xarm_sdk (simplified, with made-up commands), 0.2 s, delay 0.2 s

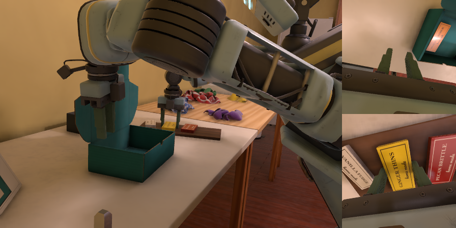R 582 -412 805, 0 1 -100, -99 -16 0, 54. L 539 229 940, -1 -13 -99, 0 -99 13, 30. Base. Camera 197 850 1135, 28 -94 -21, -95 -30 6
right.set_servo_cartesian([582.5, -411.9, 805.2, 180.0, 0.3, -80.8])
right.set_gripper_position(419)
left.set_servo_cartesian([538.5, 228.7, 939.6, 172.3, 0.5, 0.1])
left.set_gripper_position(230)
base.move(0.0, 0.0, 0.0)

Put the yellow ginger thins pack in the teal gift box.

right.set_servo_cartesian([581.9, -412.1, 825.9, 180.0, 0.3, -80.8])
right.set_gripper_position(403)
base.move(0.0, -0.1, 0.0)
